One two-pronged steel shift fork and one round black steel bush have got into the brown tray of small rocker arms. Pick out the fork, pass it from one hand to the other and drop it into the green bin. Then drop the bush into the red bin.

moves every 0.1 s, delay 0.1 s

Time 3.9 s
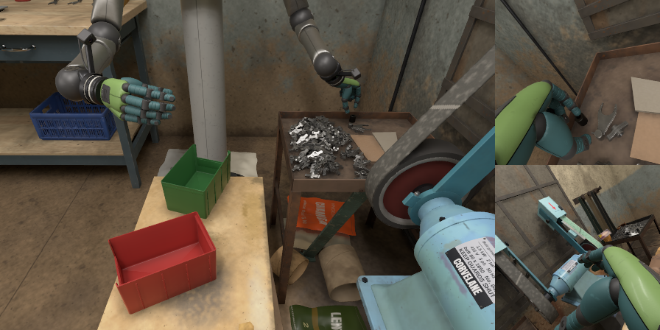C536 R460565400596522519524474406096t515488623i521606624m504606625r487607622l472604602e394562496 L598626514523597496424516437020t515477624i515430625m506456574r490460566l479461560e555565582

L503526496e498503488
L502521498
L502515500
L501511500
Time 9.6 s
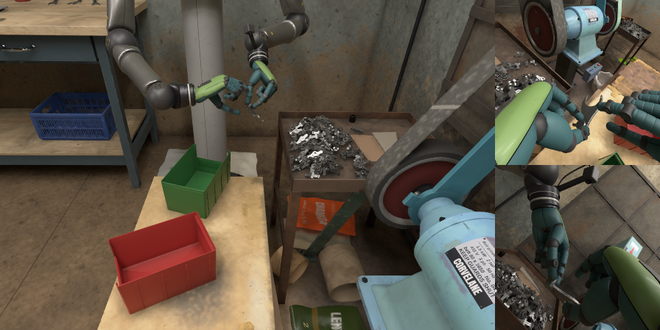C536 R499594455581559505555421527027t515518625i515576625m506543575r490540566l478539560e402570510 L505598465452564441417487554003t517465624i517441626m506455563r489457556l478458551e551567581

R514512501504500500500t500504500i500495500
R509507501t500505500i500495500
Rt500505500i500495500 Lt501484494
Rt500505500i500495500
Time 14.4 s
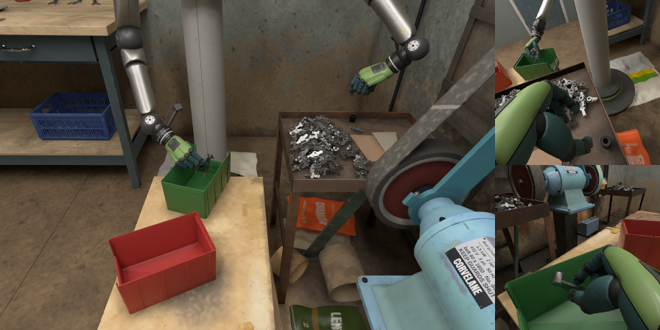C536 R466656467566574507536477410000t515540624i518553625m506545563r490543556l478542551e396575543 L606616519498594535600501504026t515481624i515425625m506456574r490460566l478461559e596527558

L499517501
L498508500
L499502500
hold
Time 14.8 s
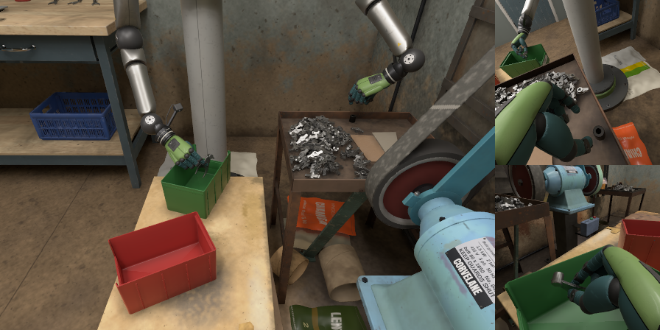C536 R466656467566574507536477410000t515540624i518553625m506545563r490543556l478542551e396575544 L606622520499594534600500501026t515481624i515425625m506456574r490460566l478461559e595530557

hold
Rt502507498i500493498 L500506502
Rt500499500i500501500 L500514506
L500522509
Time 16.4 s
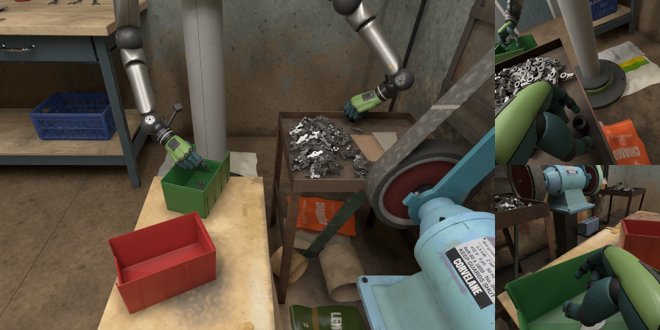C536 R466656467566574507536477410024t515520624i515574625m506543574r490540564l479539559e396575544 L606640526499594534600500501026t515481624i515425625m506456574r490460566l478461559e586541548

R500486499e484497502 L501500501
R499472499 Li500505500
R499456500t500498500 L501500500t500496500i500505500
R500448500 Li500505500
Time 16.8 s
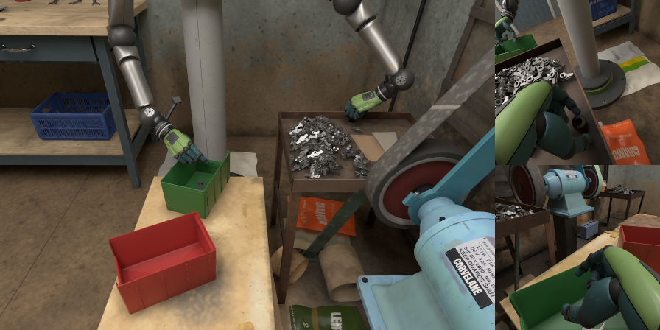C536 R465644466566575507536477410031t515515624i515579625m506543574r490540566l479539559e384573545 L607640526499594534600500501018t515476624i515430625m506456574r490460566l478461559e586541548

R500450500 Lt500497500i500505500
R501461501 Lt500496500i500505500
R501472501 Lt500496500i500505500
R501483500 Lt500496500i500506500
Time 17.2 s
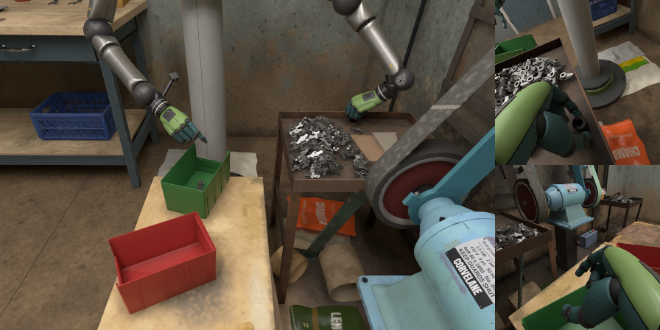C536 R465628467566575507536476410031t515515624i515579625m506543574r490540566l479539559e371568542 L607640526499594534600500501012t515473624i515435626m506456574r490460566l478461559e586541547

R500493500 Lt501500500i500502500
R500498499 Lt500494499i501507498r500500499l501500499
Lt501487496i502513495m500500497r500500497l501500497
Lt501482494i503516494
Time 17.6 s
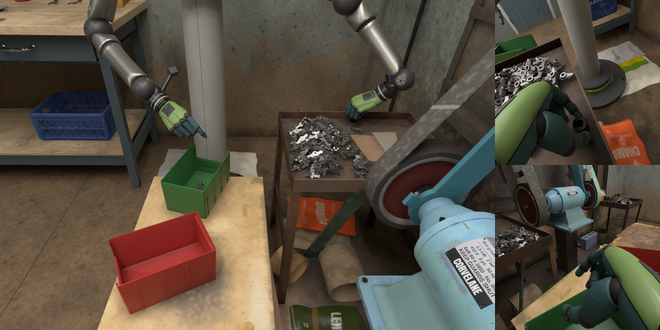C536 R465625467567574507536477410031t515515624i515579625m506543574r490540566l479539559e371568544 L607640526499594534600500501010t515472624i515438625m506456573r490460565l479461558e586541547

Lm500500497r500500497
Lt501482495i502516495m500500497r500500497l501500498
R501499499t500495500i499505500 L500496500m500500497l501499498
R502496498t500492500i499509500 L500487499m500500497r500500497l500499498
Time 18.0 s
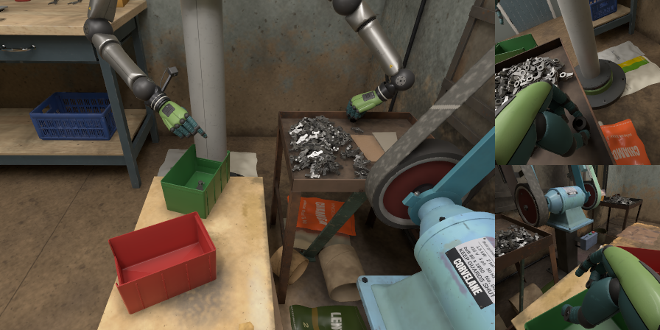C536 R465625467567574508536477410032t515515624i515579625m506543574r490540566l479539559e371568544 L607640526499594534600500501009t515471624i515438625m507456570r490460562l479460556e586541547

R504493496500499499500 L498473497i503517494m500500497r500499497l500500498
R506489494500498498500i500504500 L493457493499499502500
R508485491500497498500 L483453486497498505500t501484495m500500497r500499497l500499498
R510481489500497497500 L470461476494497509500
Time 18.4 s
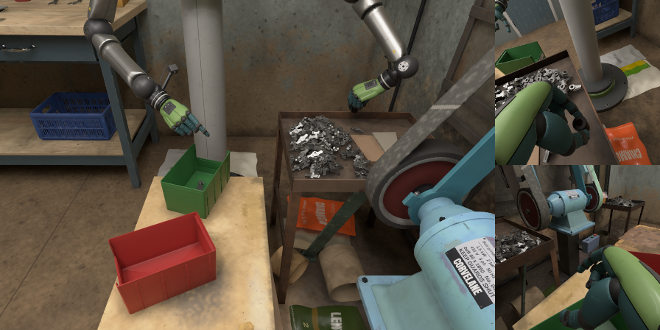C536 R468621464568573509538476410043t515507624i515587625m506543574r490540566l479539559e371568542 L604626524498594533600502502009t515470624i515438625m507456566r490459559l479460553e593533557

R512478486500497496500 L460473469493496511500m500500497r500499498l500499498
R513477486500496496500 L456483466492496513500
R514476486500496496500 L454487463491495514500e493513498
R513477486500496497500 L454489463492495513500m500499499r500499499l500499499
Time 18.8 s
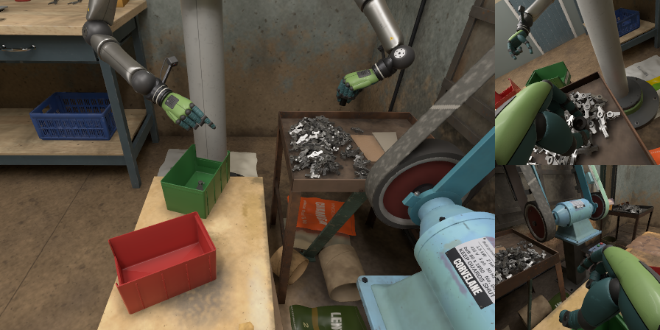C536 R473611459571569513541474413044t515507624i515587625m506543574r490540566l479539559e372568536 L586615510480596522598519506009t515470624i515438625m507456563r490459557l478459551e596528561

R513476486500496497500 L454490464492495513500
R513475485500496496500 L453489462491495513500
R513476486500496496500 L452489463491495513500
R513477486500496496500 L453490464491495513500
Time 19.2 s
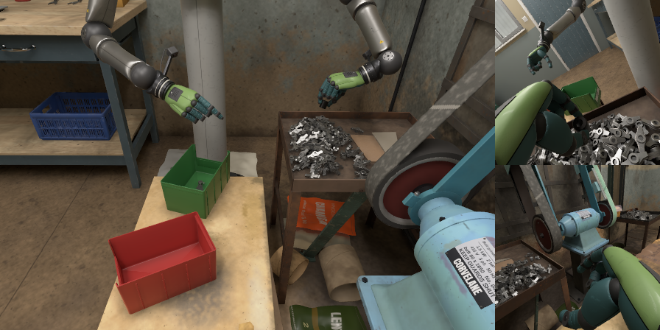C536 R479599452574565518545471416044t515507624i515587625m506543574r490540566l479539559e376568526 L562610491459591506591540510009t515470624i515438625m507455563r490458556l478458551e591537558

R514476485500496496500 L453490464491495513500
R515477486500496496500 L453490463491495513500
R516482489500496497500 L454490463491495513500
R520488492499497497500 L453490463491495513500
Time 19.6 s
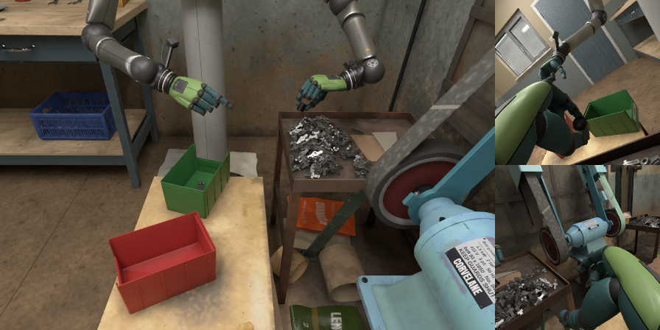C536 R486589447576561522549468419044t515507624i515587625m506543574r490540566l479539559e380568517 L540605475442581492580559510009t515470624i515438625m507455563r490458556l478458551e583546552

R521495496500498498500 L454491464491495513500
R519502500500499498500 L453491464491495513500
R515507501 L456491466492496512500
R512507503 L461492470493496510500e470519482
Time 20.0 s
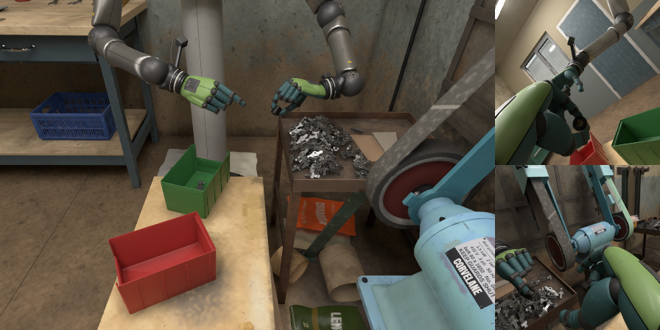C536 R494589446577559524550467420044t515507624i515587625m506543574r490540566l479539559e387569515 L520600459429567478567574506009t515470624i515438625m507455563r490458556l478458551e571555544

R509506503 L468494476494496508500
R506505502 L478496484496497506500
R504503501 L487497490497499504500
L495499495
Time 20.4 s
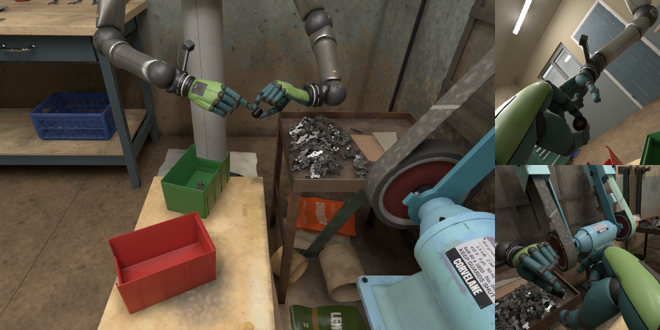C536 R497591447577559523550467420044t515507624i515587625m506543574r490540566l479539559e389570515 L509598451424558472560580504009t515470624i515438625m507455563r490458556l478458551e563560540

hold
hold
R509505500501504503500t500503500i500498500
R519509500502508505500t500506500i500492500
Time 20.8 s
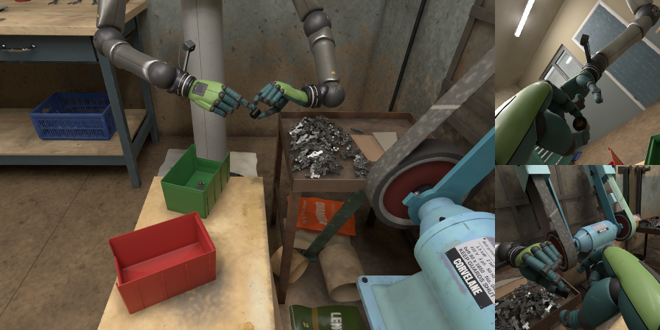C536 R498592447577559523549467419044t515507624i515587625m506543574r490540566l479539559e389570515 L508598450423557471559581503009t515470624i515438625m507455563r490458556l478458551e562560539

R521510502501506504500i500489500
R516511503t500505500i500495500
R509508502t500503500i500496500
Rt500503500
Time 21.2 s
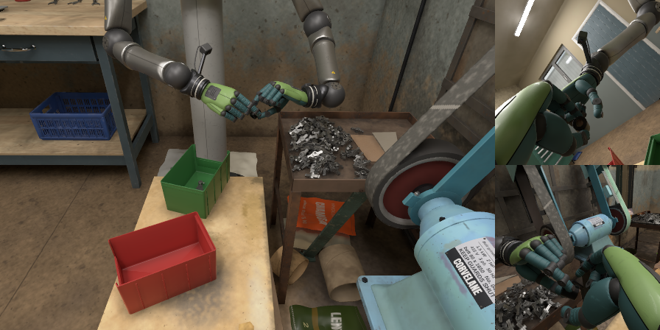C536 R506597447576562519545471416032t515513624i515578625m506543574r490540566l479539559e397572516 L509598450423557471559581503009t515470624i515438625m507455563r490458556l478458551e562560539

Rt500503500
Rt500501500i500497500
R500500501t500501500
R501502501500497497500t500504500i500494500
R501504501500494494500t500505500i500494500
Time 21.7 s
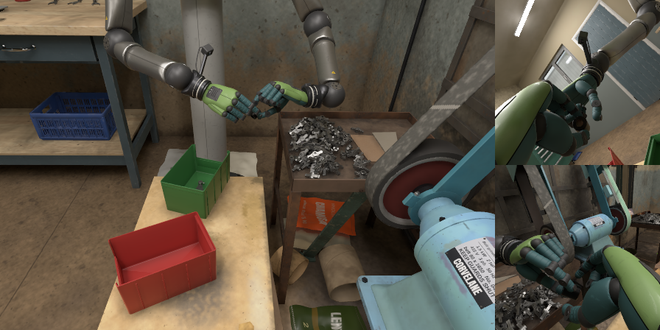C536 R506597448576562519545470416029t515516624i515575626m506543574r490540566l479539559e396571516 L509598451423557471559581503009t515470624i515438625m507455563r490458556l478458551e562560539

R500504500i500494500
Rt500504500i500494500
Rt500504500i500494500
Rt500504500i500494500 Lt502483495r499499500
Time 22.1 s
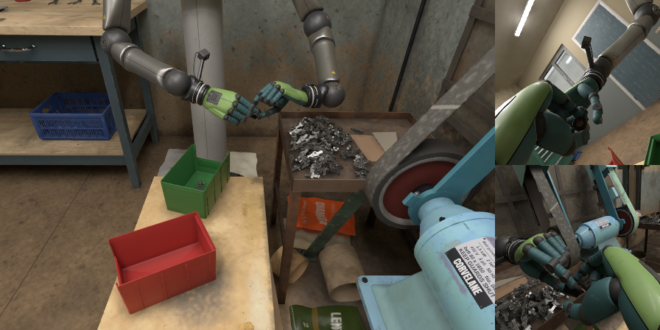C536 R506598448578559523548468418021t515520624i515569626m506543574r490540566l479539559e396571514 L509598451423557471559581503009t515470624i515438625m507455563r490458556l478458551e562560539

Rt500504500i500494500
Rt500504500i500499500
Rt500504500
Rt500505500i500500499
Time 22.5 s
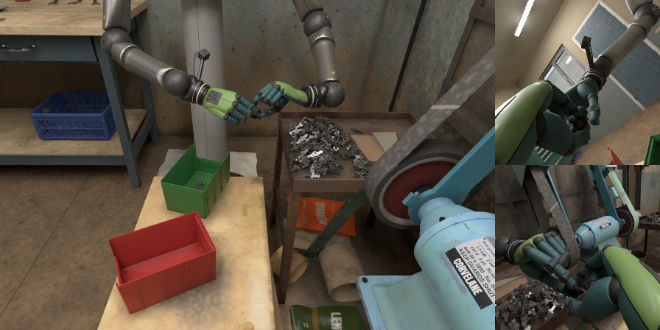C536 R506598448578559523548468418013t515526624i515564626m506543574r490540566l479539559e396571514 L509598451423557471559581503009t516471624i515438625m507455563r489457556l478458550e562560539

Rt500505500
Rt500505500
Rt500503499i501495499 Lt501487496i502512496
R499499500t501508497i502488497m500500498r500500498l500500498 L499499500t500496499i500504499
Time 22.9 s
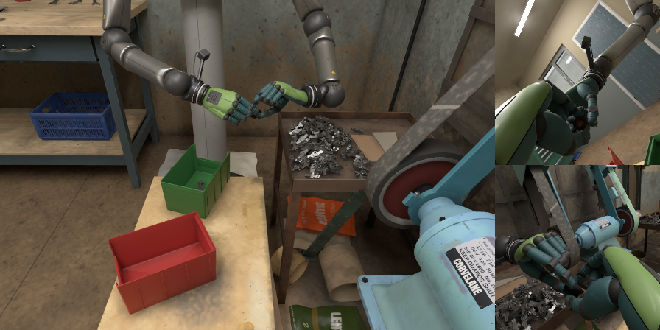C536 R506598448578559523548468418010t515529625i515565625m506543574r490540566l479539559e396571514 L509598450423557471559581503009t516471624i515438625m507455563r489457556l478458550e562560539

R498498499t502514495i503482494m500500497r500500497 L497498500t500501500i500499500
R497497499t502516495i503482494m500500497l501500497 L497498499t500501500i500499500
R496497499m500500497r500500497 L498497499t500502500i500498500
R496497499i502484495m500500497r500500497l501501497 L504494501t500502500i500498500
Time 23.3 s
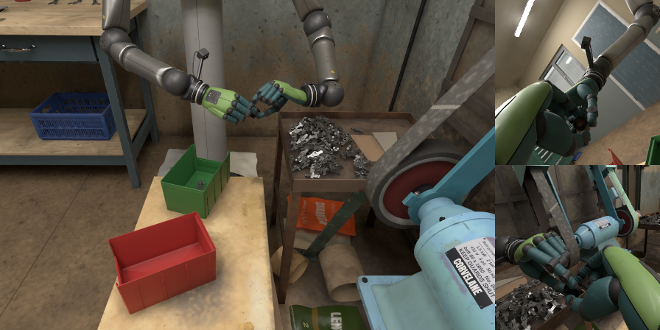C536 R505597448578559523548468418008t515530624i516562625m507543572r490540563l479539557e395571514 L508597450423557471559581503012t516472624i515436626m507455563r489457556l478458550e562560539

R494496498m500500497 L513490505t500506500i500494500m500500502r500501501l500501501
R488492495t502517495i502485495m500500497r500500497l500500498 L525483511t500510500i500488499m500501505r500501502l501503503
R480491490501503500500m500500497l500500498 L536478516t500512500i500485499m500501506r500502506l500501504
R471502478503510501500m500500497r500501497l500500498 L544478520i500491500m499500506r500501504l501502504
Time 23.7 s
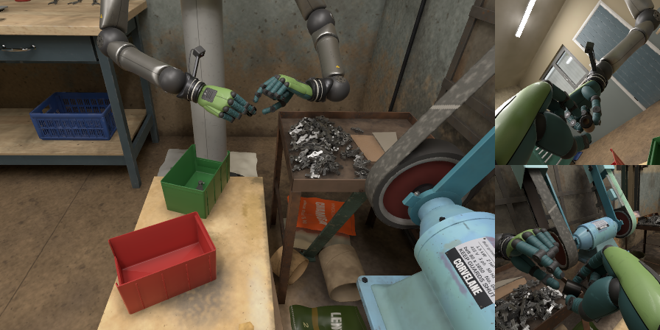C536 R501594446578559522547468418009t515529624i515562625m507544568r490540560l479540554e390570514 L516591453424558471559580503023t516479624i515427625m507456566r490458557l478460552e570557544

R465516467505516503500 L546480521m499500506r500501507l501501505
R463525460507520504500m500500497l500501499 L542484520m500501505l500500503
R465528459507521504500r499501499l500501499 L535488517l500499503
R466530458507522504500 L526492512r500500502l500500502
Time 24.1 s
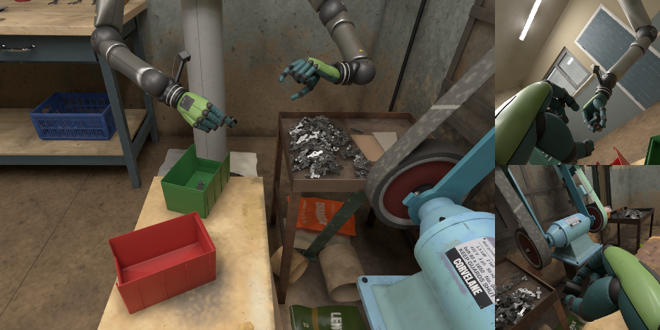C536 R488600433579560510530476408009t515529624i515562625m507544565r490541558l479540552e388570515 L532584461424558471559580504033t516486624i515420625m506456572r490460564l478461557e578551551

R466531458507523505500m500501499l500501499 L517495508m500500501
R467530459507522505500r500501499 L508498504
R467530458507522505500
R466530457507523505500
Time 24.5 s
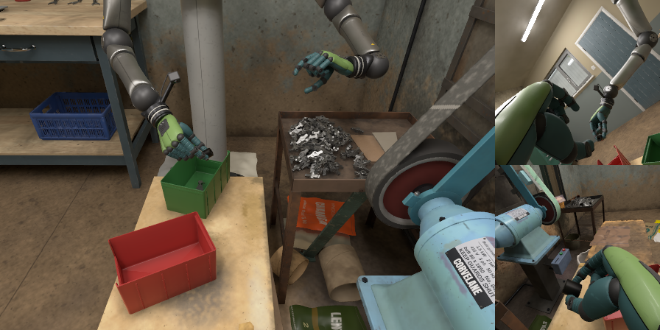C536 R473613415576565492500487401009t515529624i515562625m507544563r490542557l478541551e396572516 L541582465423557471559581504033t516486624i515420626m506457574r490460566l478461559e581548554

R467530458507523505500
R468533459507522505500
R472535463506520505500e533485468
R481537474505515504500
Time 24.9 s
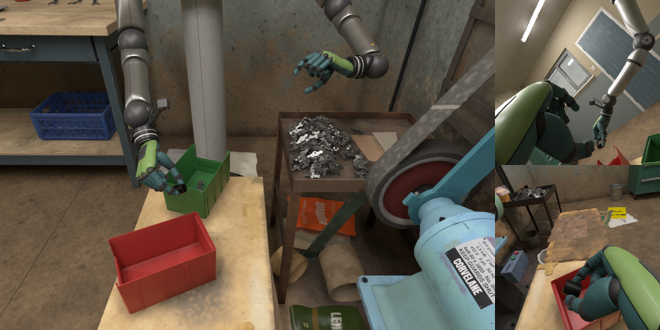C536 R455629394565571474465498406009t515529624i515562625m507545563r490542556l478541551e414568505 L541582465423557471559581504033t516486624i515420626m506457574r490460566l478461559e581548554

R490537485503508502500
R498530494501503501500
R498521497
R498511499500501501500
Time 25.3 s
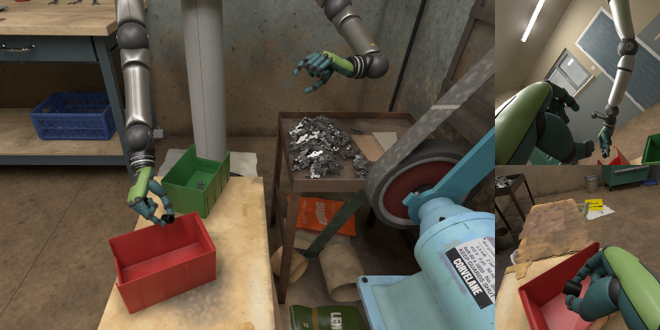C536 R451642388560574470455500411009t515529624i515562625m507545563r490542556l478541551e416561494 L541582465423557471559581504033t516486624i515420626m506457574r490460566l478461559e581548554

hold
hold
hold
R501499500t502513497i502489497r500501500
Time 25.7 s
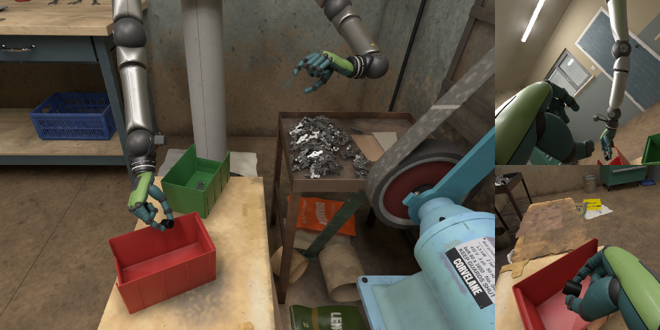C536 R451645388560574469454500411009t515529624i515562625m507545563r490542556l478541551e416558489 L541582465423557471559581503033t516486624i515420626m506457574r490460566l478461559e581548554

R500497500t501504499i501496499
R500497500t500499500i500501500r500499500
R500497500t500499500r500499500
R500496500t500498500i500502500
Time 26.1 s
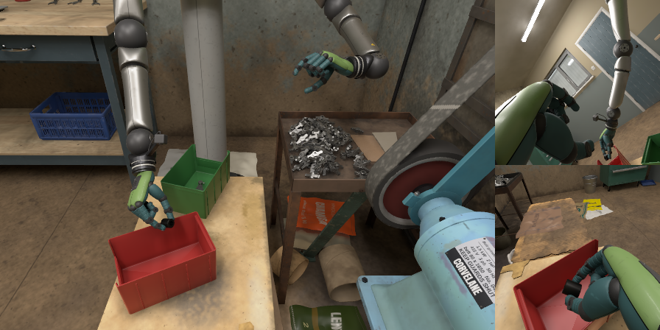C536 R451644387559574469454500411011t515528624i516563625m507545563r490543556l478541551e417559490 L541582465423557471559581503033t516486624i515420626m506457574r490460566l478461559e581548554

R500494501t500498500i500502500
R501487502t500493500i500508500m500500503r500500503l500500502
R499480504t500488500i499512500m500498507r500499504l500499503e502516527
R495472511t500489500i499513500m500498508r500497505l501498506e494520537
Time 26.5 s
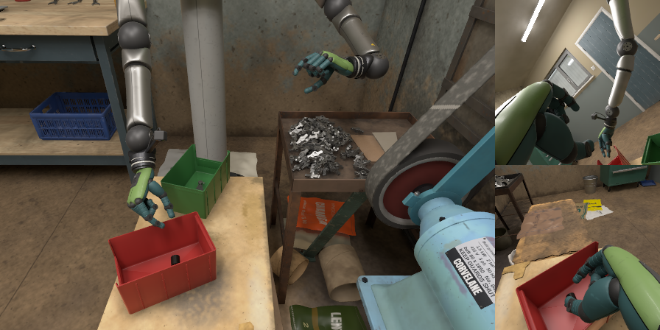C536 R451640388560574470454500411015t515525624i516566625m507545563r490542557l478541551e418563496 L541582465423557471559581504033t516486624i515420626m506457574r490460566l478461559e581548554

R493467520m499499507r500499506e486521543
R494464524i500504500m499501505l500500503e484518542
R494464524r500501503l500500502e481513535
R495471520r500500502l500500502e478508525
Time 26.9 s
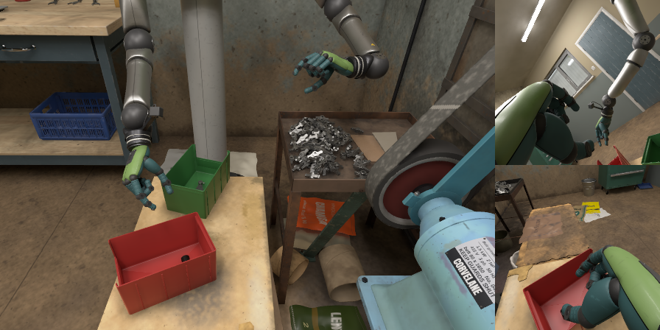C536 R448627395559575469454500411031t515515624i515579625m506543573r490540564l479540557e414571513 L541582465423557471559581503033t516486624i515420626m506457574r490460566l478461559e581548554

R496480514e478504515
R498488508e484502506
Re493500502
hold
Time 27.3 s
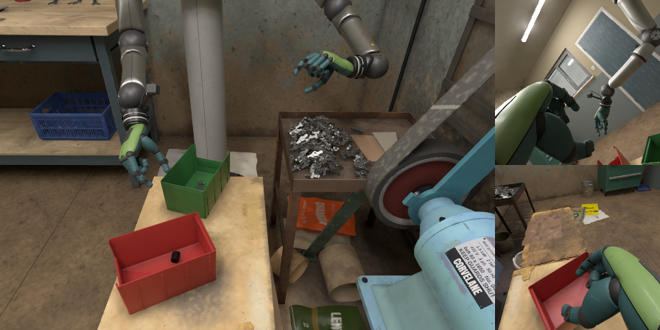C536 R447617402559574469454500411032t515514624i515579625m506544574r490540566l479540559e407573521 L541582465423557471559581503033t516486624i515420626m506457574r490460566l478461559e581548554

hold
hold
hold
hold
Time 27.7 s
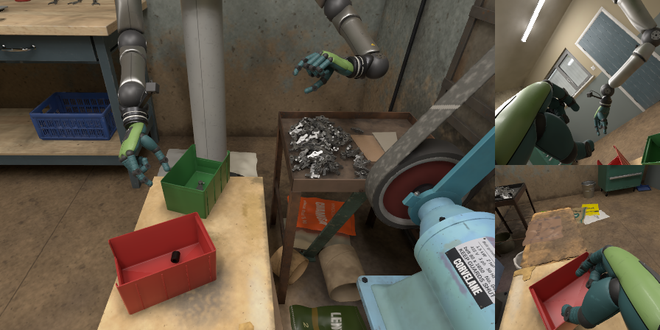C536 R447617402560574469454500411032t515514624i515579625m506544574r490540566l479540559e406573521 L541582465423557471559581504033t516486624i515420626m506457574r490460566l478461559e581548554

hold
hold
hold
hold
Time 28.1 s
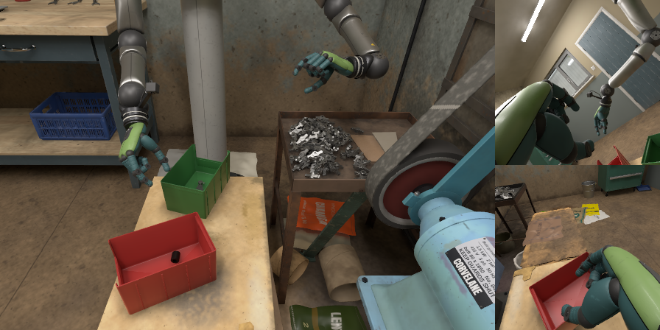C536 R447617402560574469454500411032t515514624i515579625m506544574r490540566l479540559e406573521 L541582465423557471559581504033t516486624i515420626m506457574r490460566l478461559e581548554

done
